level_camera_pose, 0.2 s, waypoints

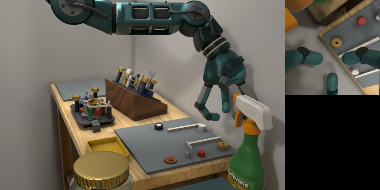R 201 291 693, 15 99 4, -73 8 68, 36, tips 0 -26 137, 23 13 137, -23 13 137. Base. Camera 379, 0 32 95, 100 -1 0
R550573423515599504427508568036t500500500i500500500m500500500 B500500500

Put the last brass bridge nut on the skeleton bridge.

R550579423515599504427508568036
